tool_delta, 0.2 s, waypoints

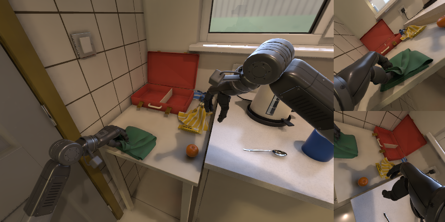R 155 278 378, 0 100 0, -30 0 95, 46, tips 15 17 124, 24 77 125, 6 78 125, -10 40 66, -21 39 60. L -207 454 422, 27 87 41, -47 49 -73, 0, tips 16 -41 123, 24 -57 125, 5 -55 125, -10 -43 56, -22 -42 51. Base. Head 17 29. Camera 1330, -2 57 82, 100 3 0

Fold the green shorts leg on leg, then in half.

R500500500500500500499t500500500i500500500m500500500l500500500 L500502500506499499500t501485494i497508496m500507497r500500500l500500500
